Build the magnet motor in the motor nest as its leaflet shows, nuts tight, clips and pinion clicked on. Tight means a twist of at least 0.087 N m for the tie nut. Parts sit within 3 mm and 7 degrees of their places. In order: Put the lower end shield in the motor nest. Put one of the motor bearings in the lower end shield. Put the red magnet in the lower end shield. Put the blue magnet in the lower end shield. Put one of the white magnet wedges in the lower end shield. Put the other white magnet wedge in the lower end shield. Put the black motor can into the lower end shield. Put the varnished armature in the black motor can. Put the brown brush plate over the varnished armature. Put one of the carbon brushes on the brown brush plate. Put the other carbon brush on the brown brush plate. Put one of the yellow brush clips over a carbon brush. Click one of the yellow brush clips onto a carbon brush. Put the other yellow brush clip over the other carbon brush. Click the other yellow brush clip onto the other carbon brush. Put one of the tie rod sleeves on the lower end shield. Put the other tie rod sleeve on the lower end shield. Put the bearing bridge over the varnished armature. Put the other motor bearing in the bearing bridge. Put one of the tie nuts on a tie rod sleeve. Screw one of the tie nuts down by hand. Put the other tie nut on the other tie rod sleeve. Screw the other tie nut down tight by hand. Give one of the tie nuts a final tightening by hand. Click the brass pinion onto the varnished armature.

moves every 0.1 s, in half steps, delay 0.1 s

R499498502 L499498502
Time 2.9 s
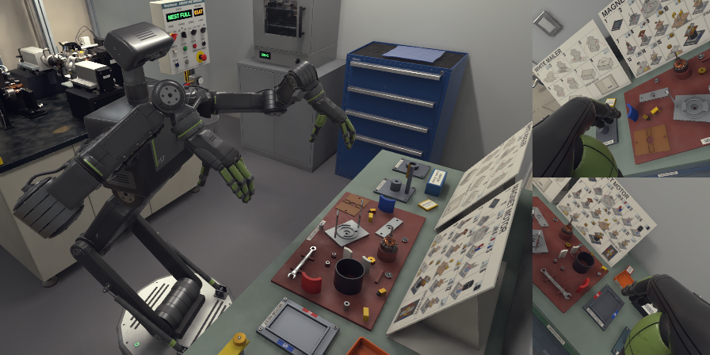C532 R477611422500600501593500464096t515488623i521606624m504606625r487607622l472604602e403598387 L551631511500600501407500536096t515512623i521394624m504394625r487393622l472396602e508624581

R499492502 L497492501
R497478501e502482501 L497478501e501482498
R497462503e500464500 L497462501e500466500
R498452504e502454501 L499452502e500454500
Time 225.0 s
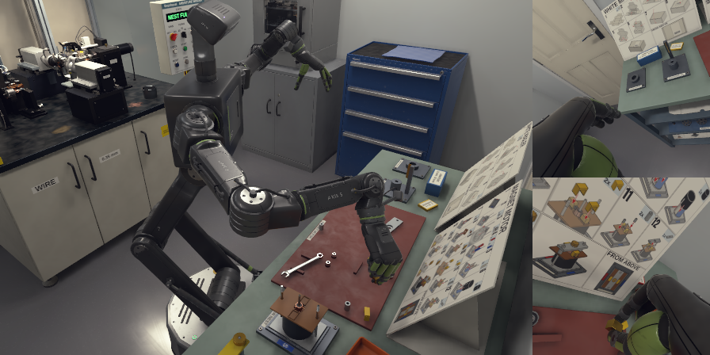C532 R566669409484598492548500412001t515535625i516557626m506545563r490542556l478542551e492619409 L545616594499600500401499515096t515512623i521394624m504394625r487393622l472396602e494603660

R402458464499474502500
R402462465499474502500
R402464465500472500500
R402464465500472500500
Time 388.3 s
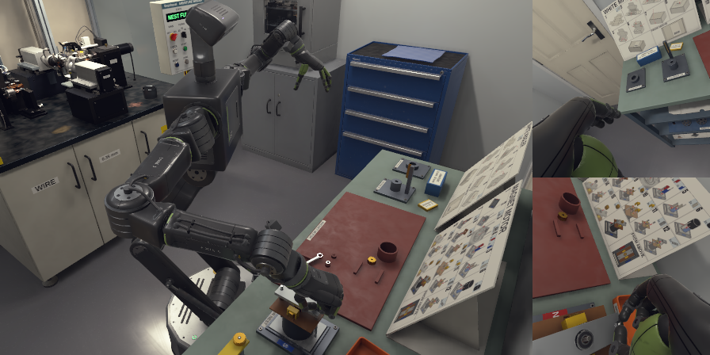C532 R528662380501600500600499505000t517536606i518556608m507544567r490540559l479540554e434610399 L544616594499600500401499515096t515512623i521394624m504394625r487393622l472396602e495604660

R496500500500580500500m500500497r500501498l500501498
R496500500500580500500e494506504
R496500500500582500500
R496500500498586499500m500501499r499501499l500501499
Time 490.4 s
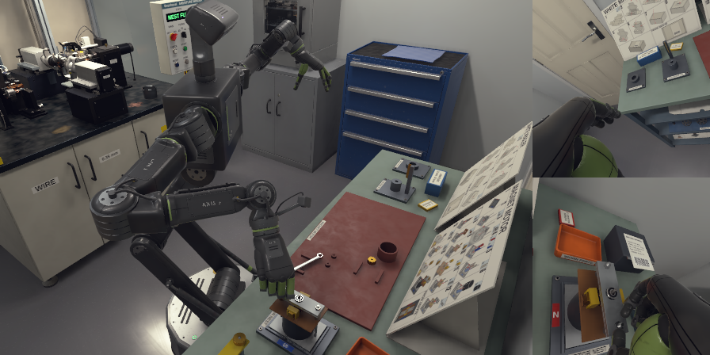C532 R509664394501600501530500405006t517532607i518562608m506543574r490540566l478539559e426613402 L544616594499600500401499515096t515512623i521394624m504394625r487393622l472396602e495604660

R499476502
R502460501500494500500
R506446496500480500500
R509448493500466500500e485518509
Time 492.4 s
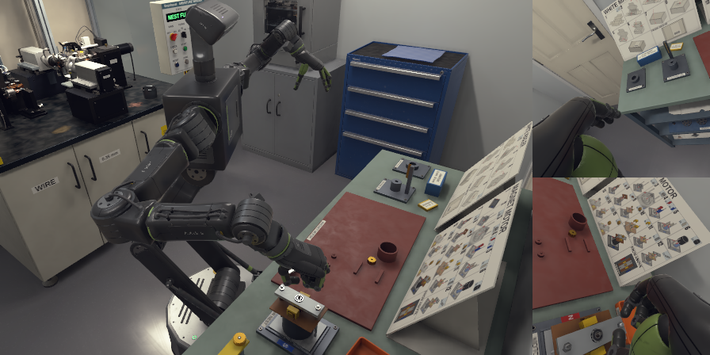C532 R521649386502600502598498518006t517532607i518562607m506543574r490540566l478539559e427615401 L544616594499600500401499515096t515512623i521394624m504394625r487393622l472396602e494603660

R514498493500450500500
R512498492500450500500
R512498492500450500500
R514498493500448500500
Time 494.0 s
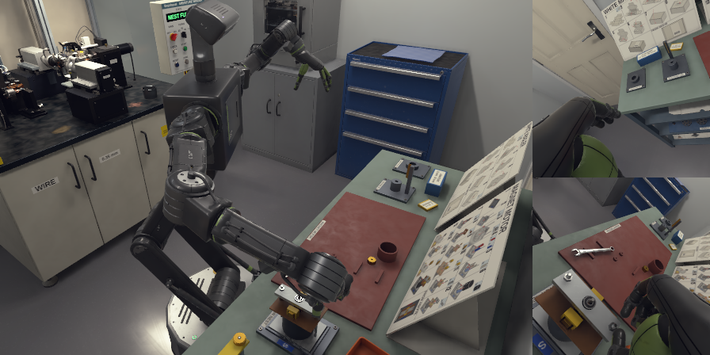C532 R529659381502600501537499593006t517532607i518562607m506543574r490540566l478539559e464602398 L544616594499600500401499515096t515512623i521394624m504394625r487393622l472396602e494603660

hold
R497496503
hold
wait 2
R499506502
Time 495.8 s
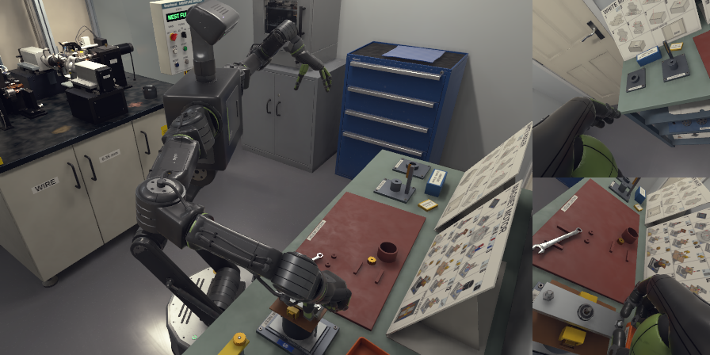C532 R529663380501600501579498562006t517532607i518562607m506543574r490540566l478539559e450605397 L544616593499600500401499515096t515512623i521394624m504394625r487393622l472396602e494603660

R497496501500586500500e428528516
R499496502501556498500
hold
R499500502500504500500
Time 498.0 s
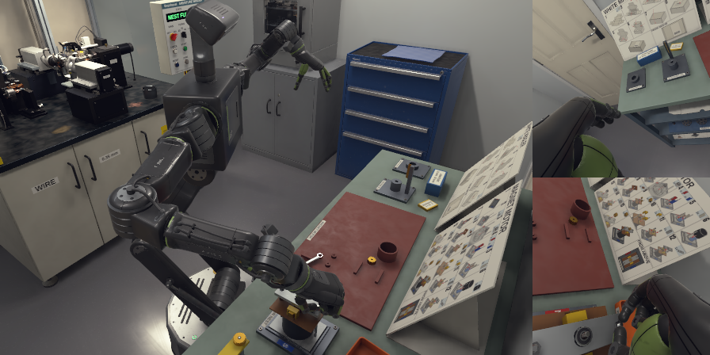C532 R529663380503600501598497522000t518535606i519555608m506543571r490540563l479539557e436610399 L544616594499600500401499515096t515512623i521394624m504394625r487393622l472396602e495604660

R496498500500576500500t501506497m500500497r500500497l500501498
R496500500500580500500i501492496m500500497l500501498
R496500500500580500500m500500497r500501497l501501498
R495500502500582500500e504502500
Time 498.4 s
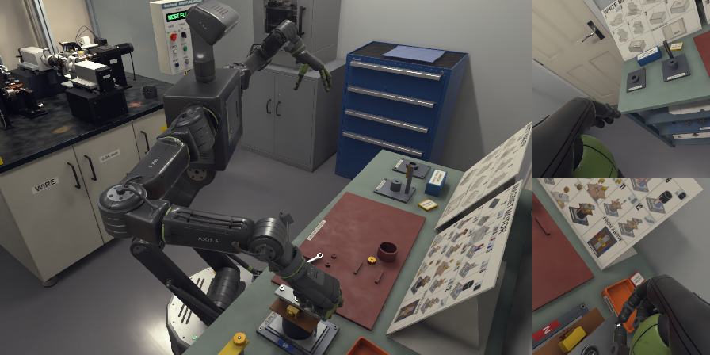C532 R528663380502600501596498472000t517535606i519555608m506543567r490540559l479540554e430610400 L544616594499600500401499515096t515512623i521394624m504394625r487393622l472396602e495604660

R497500503500586500500m500501497r500501498l500501498
R497500503500592500500
R496500505500598500500
R496500505499602502500m500501499r500501499l500501499
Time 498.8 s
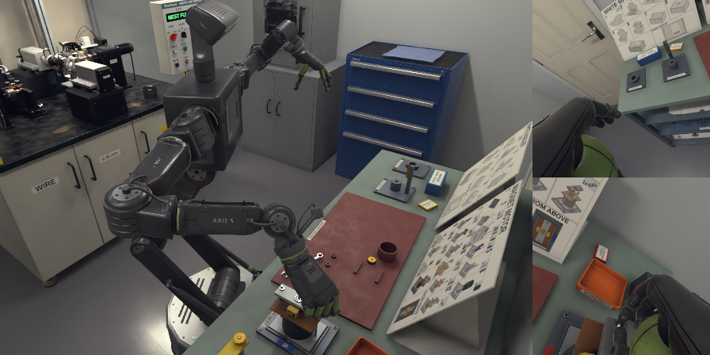C532 R528663380503600502561500421000t517535606i519555608m506544564r490541557l478541552e435609399 L544616593499600500401499515096t515512623i521394624m504394625r487393622l472396602e495604660

R498500506499604502500
R498500506501604503500
R498500504502604501500r499501499e601474503 Le500502500
R500500504501604503500
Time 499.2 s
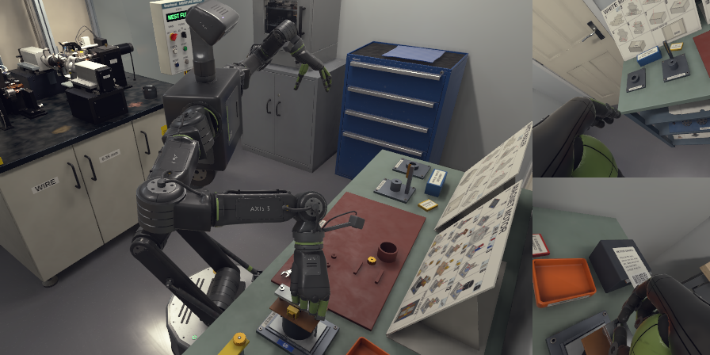C532 R527663381503600501490502401000t517535606i519555608m506545563r490542556l478542551e453605397 L544616594499600500401499515096t515512623i521394624m504394625r487393622l472396602e495604660

R500500504501604503500
R502500505502602501500
R502500505502602501500e577498519
R504502506502604501500
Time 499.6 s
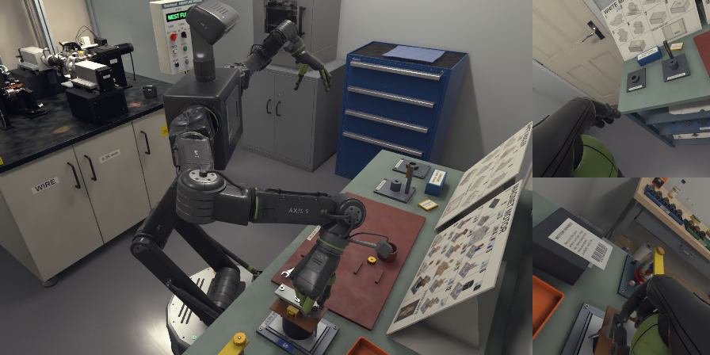C532 R527664382503600501424503436000t517535606i519555608m506545563r489543556l478542551e471602399 L544616594499600500401499515096t515512623i521394624m504394625r487393622l472396602e495604660

R504502506502604501500e562496522
R503500503502584501500
R504500502502544501500
hold
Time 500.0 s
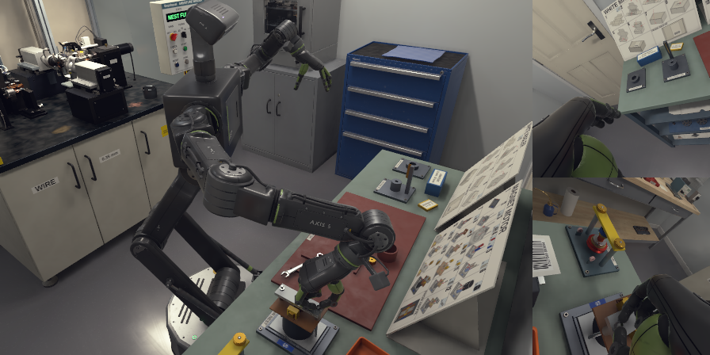C532 R528664382502600500400502502000t517535606i519555608m506545563r489543556l478542551e483601403 L544616594499600500401499515096t515512623i521394624m504394625r487393622l472396602e495604660

R502500501501502498500
hold
hold
R501500503t501504499i501496498
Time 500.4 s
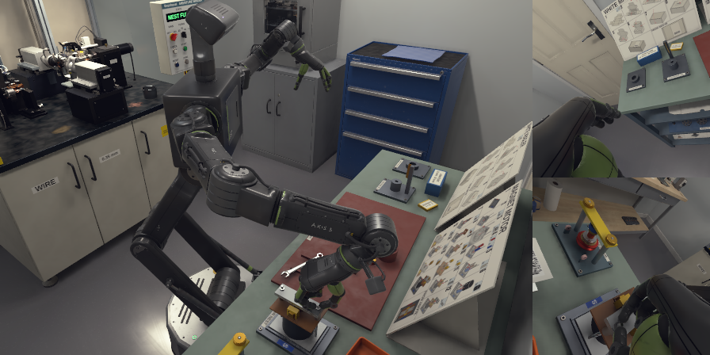C532 R528664382502600500400502508000t517535606i519555608m506545563r489543556l478542551e484602404 L544616594499600500401499515096t515512623i521394624m504394625r487393622l472396602e495604660

R501502503t500501500i500499500
Rt500498500i500502500
R501502503503492499500t500495500i500504500
R500500500503456499500t500494501i499505500
R498496499500418500500t500499500
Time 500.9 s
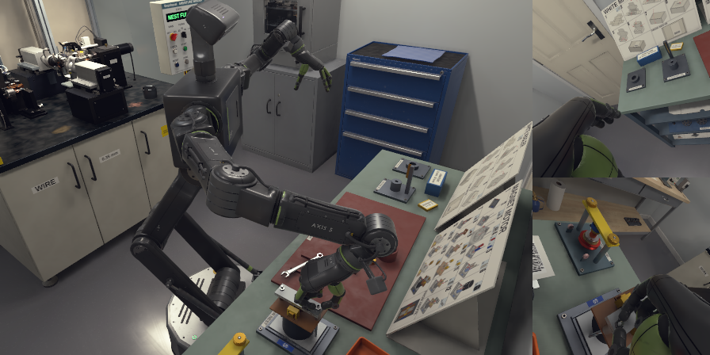C532 R528664382503600501400503502005t517532606i519557608m506545563r489543556l478542551e484602403 L545616594499600500401499515096t515512623i521394624m504394625r487393622l472396602e495604660

R494496498500402500500
R494496498500398500500i500503500m500499502r500499501l500499501e442490482
R496496498500398500500m500499505r501497503l501498504
R498498499500398500500m500500506r500498506l500499503
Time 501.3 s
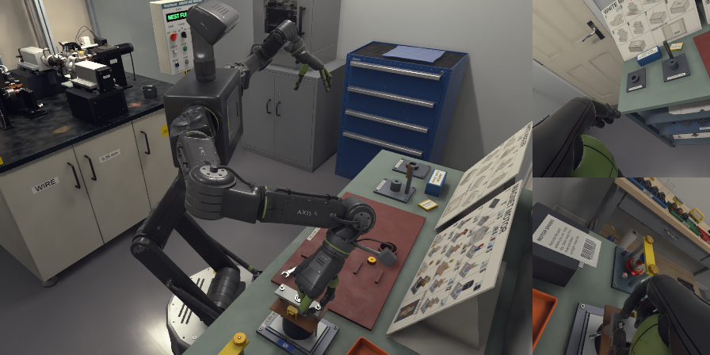C532 R527664382502600501425503434006t517532606i518562608m506545564r490542556l478542551e474600400 L544616594499600500401499515096t515512623i521394624m504394625r487393622l472396602e495604660

R498500499500398500500m500500506r500499504l501498505
R499498497500398500500m500500506r500500503l500500503
R499496497501400498500m500499505r500501504l500500503
R498498499501398498500i500499500l500500502
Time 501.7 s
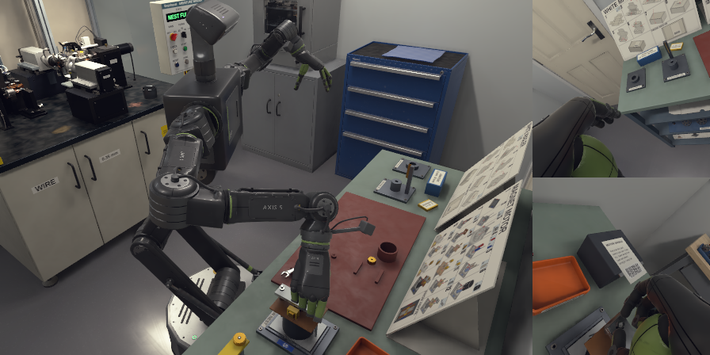C532 R528664381501600502491502400007t517532606i518563608m506544572r490540562l478540557e456603397 L545616594499600500401499515096t515512623i521394624m504394625r487393622l472396602e495604660

R498498499498398499500r500501503
R501498498498400499500r500500502e418532515
R501498498501402498500l501500501
R502500501503406499500
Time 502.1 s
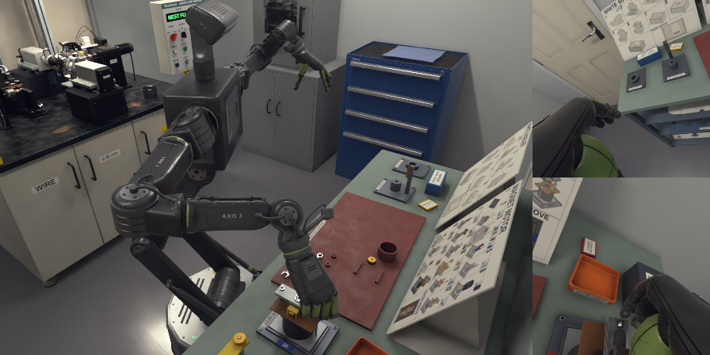C532 R528663381501600501561500421006t517532606i518562608m506543574r490541565l478540558e437609398 L544616594499600500401499515096t515512623i521394624m504394625r487393622l472396602e495604660

R501500498501414498500e469496507
R503498499501420498500l500499501
R503498499501424498500
R504496502501424498500
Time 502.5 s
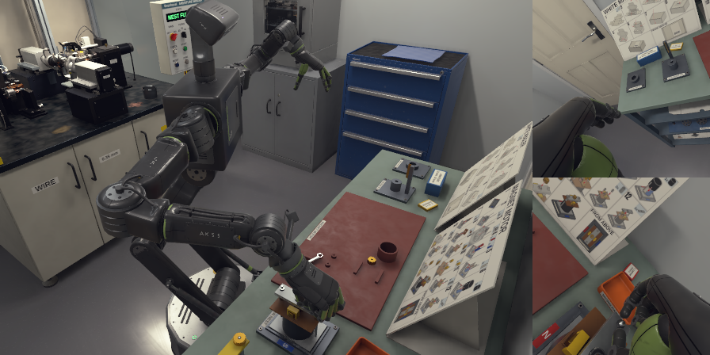C532 R528663381502600501596499472006t517532606i518562608m506543574r490541566l479539559e430610400 L544616594499600500401499515096t515512623i521394624m504394625r487393622l472396602e495604660

R502496501500422500500
R502498501500418500500
R503498503500410500500
R503498503500406500500
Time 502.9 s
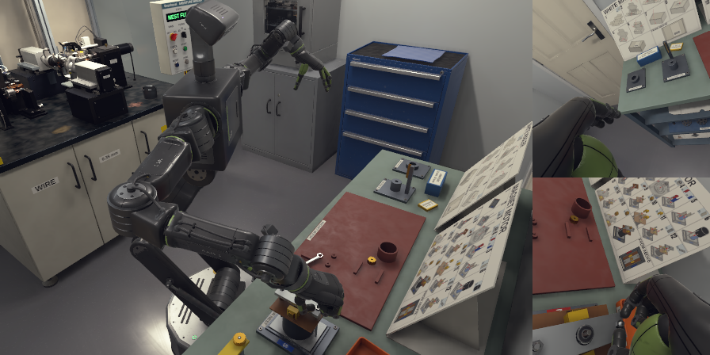C532 R529663380502600501595498530006t517532606i518562608m506543574r490541566l478539560e436608399 L544616593499600500401499515096t515512623i521394624m504394625r487393622l472396602e495604660

R503498503500402500500
R500498504500414500500
R500496504501452498500e551488502
hold
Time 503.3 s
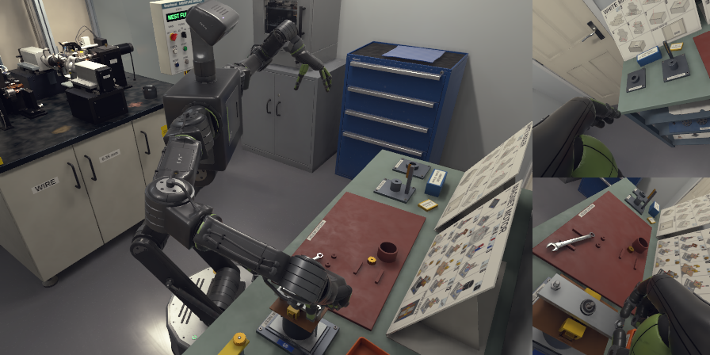C532 R529663381502600501558498581006t517532606i518562608m506543574r490541566l478539560e454605397 L545616593499600500401499515096t515512623i521394624m504394625r487393622l472396602e495604660

R497496501498498499500
hold
hold
R499498502499482502500
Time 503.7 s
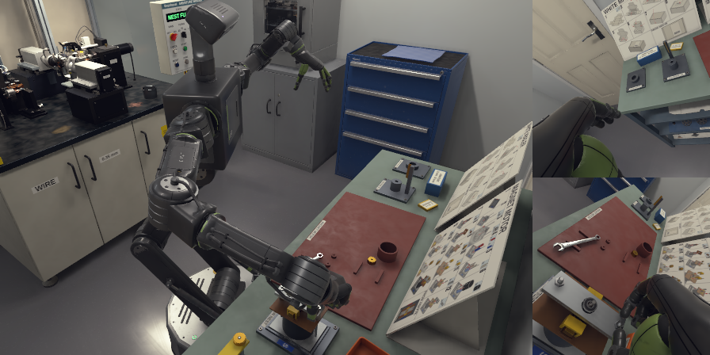C532 R529663381503600501556498583006t517532606i518562608m506543574r490541566l478539560e456604397 L544616594499600500401499515096t515512623i521394624m504394625r487393622l472396602e494604660

R498500504499464502500t500505501i500495500
R498500504499472502500
R499498502t500504500i500495500
Rt500497500i501495500
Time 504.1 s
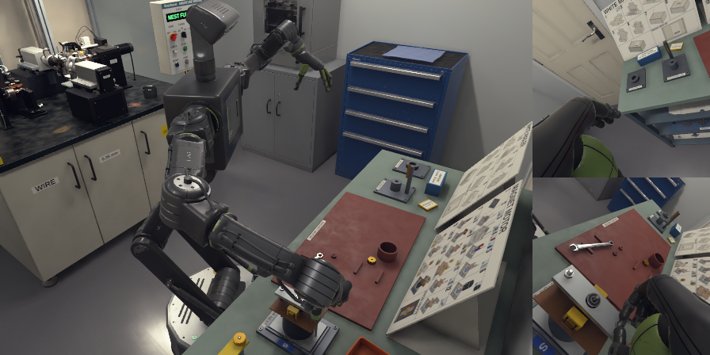C532 R529663381502600500541499591000t517535607i518558608m507543574r490541566l478539560e461604397 L545616593499600500401499515096t515512623i521394624m504394625r487393622l472396602e494604660

Ri501494499
Rt500500498i500498498
R497498501500500500500t501504498i501497497m500500498r500500498l501501498
Rm500500497r500500497l501500497
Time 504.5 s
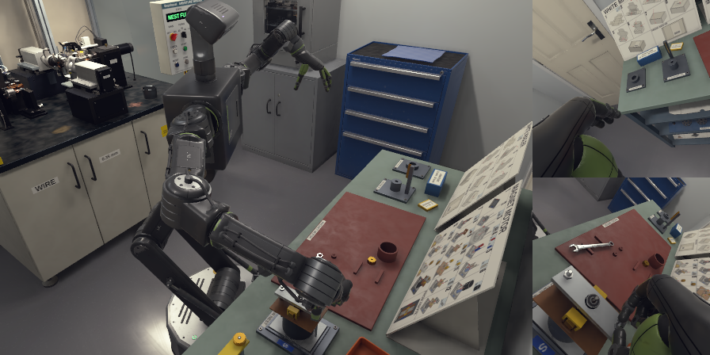C532 R529663381502600500541499591000t517534606i519555608m507543574r490541566l478539560e462604397 L544616594499600500401499515096t515512623i521394624m504394625r487393622l472396602e494604660

Rt501504498i501496498m500500497
Rt500504498i500495498m500500497r500500497l500500498
R497498501500508500500t500505498m500500497r500500497l500500498
R496498498500546500500t501506498i501494497m500500497l501500498
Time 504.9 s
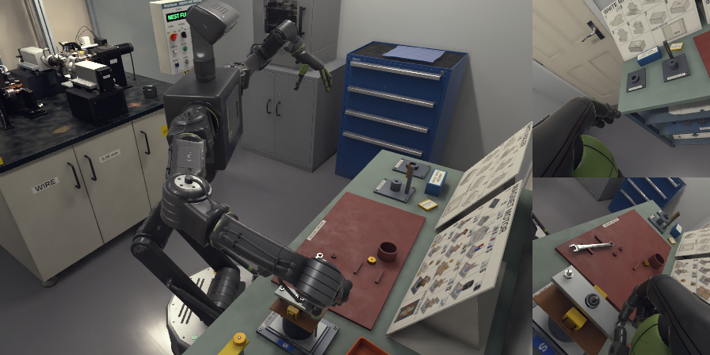C532 R529663381502600500542499591000t517535606i519555608m507544570r490540562l479539556e462604397 L545616594499600500401499515096t515512623i521394624m504394625r487393622l472396602e494604660

R497500497498586499500t501506497i501493496m500500497r500500497l501501498
R494500498498602499500m500500497l501501498
R494500498501602498500e400524510
R494500498501596498500m500500497r500501497l500500498 Le500504500
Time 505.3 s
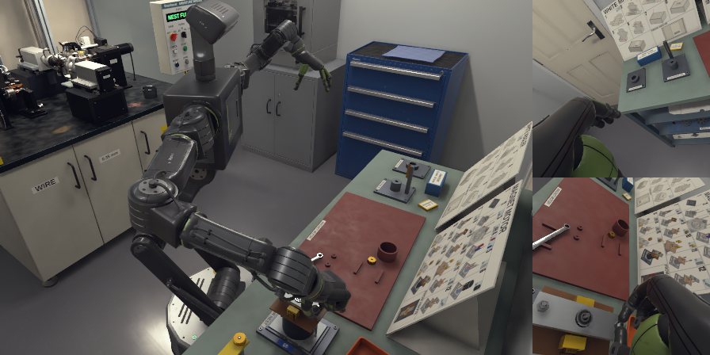C532 R529663380501600500586499551000t517535606i519555608m507544566r490540559l479540554e446605397 L544616594499600500401499515096t515512623i521394624m504394625r487393622l472396602e494604660

R494500500500588500500e437520515
R496500500500582500500
R495500502498580499500m500501499r499501499l500501499
R495500502498580499500
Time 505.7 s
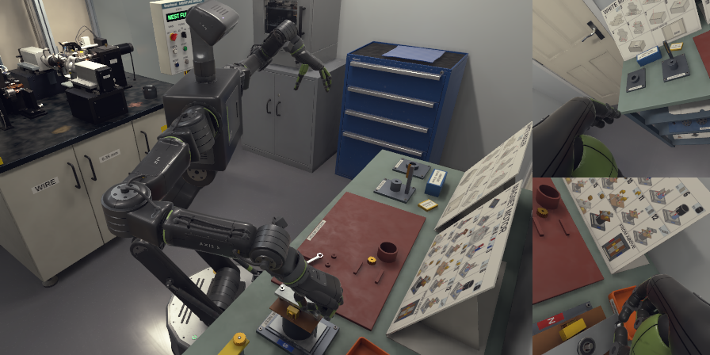C532 R529663380501600501599499490000t517535606i519556608m507544564r490541557l479540552e433609399 L544616594499600500401499515096t515512623i521394624m504394625r487393622l472396602e495604660

R495500502500580500500
R495498502500582500500r500501499l500501499
R497498503498586499500
R496500505498594499500
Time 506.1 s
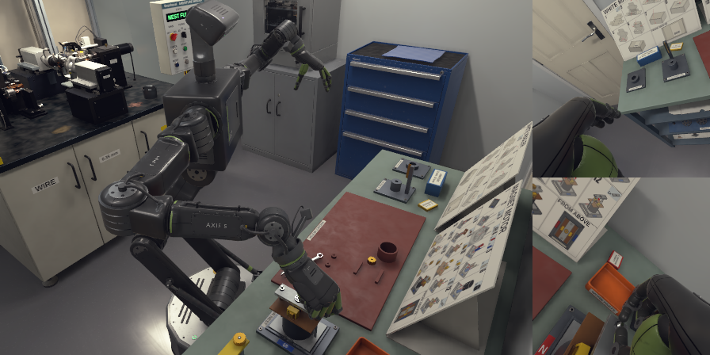C532 R528663380501600502577500436000t516535606i519556608m507545563r490542556l478542551e431608400 L544616593499600500401499515096t515512623i521394624m504394625r487393622l472396602e495604660

R498500506499602502500
R498500506499608502500
R500498506499612502500e603480491 Le500502500
R500498506499612502500
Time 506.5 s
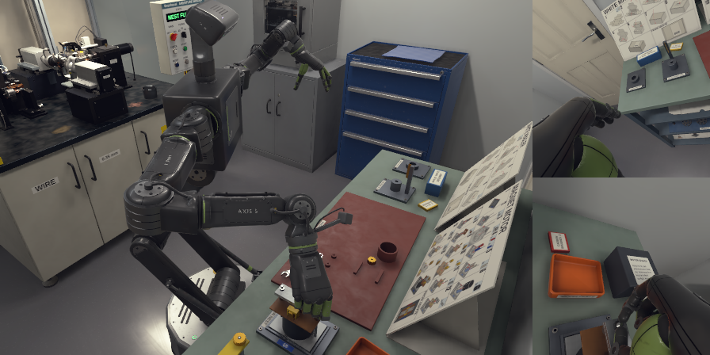C532 R527663380502600502512502401000t516535606i519555607m507545563r490543556l478542551e444606397 L544616593499600500401499515096t515512623i521394624m504394625r487393622l472396602e495604660

R500500504499612502500
R502500505499612502500
R503500503499612502500e594488518 Le500502500
R504500502501584503500t505506497i501494497r500501500
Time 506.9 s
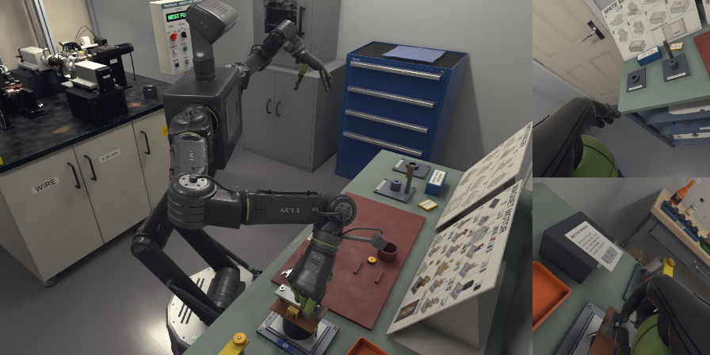C532 R526664382503600501435503424000t514535606i519554607m507545563r490543556l478542551e465604398 L544616594499600500401499515096t515512623i521394624m504394625r487393622l472396602e495604660

R504498500499540502500
Rt504506497
hold
R503500499502500501500i501494497
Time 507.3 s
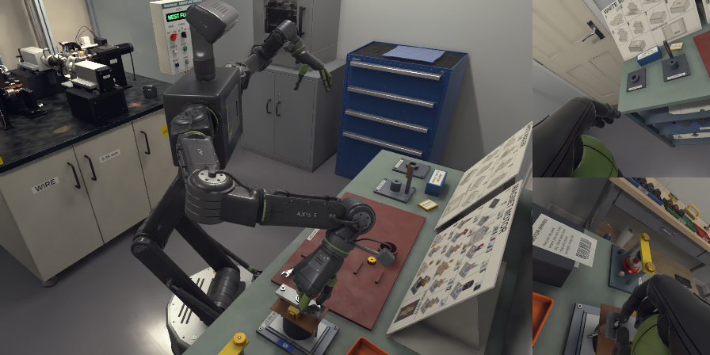C532 R527664382502600501416502445000t514536605i519554607m507545563r490543556l478542551e473603400 L544616594499600500401499515096t515512623i521394624m504394625r487393622l472396602e495605660

Rt504505498i501496498m500500501r500499501l500500501
Rt504501499i500501499m500500504r500498504l501498503
Rt503497501i499506500m500499509r500498508l501497505
Rt503496502i499508501m500500507r500498508l501498507
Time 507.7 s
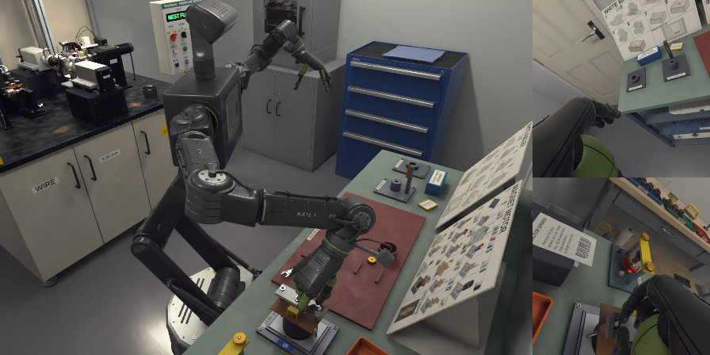C532 R527664382502600501416502445000t514536605i519555607m507544565r490542558l478541553e474603400 L544616594499600500401499515096t515512623i521394624m504394625r487393622l472396602e495604660

R502500496500474500500t503496501i499507501m499500506
R498498499500432500500t501498500i500503500m499499503r500500502l500500503
R496496500500406500500i500501500m500500502r500500501l500500502
R496496498500398500500m500500502r500500501
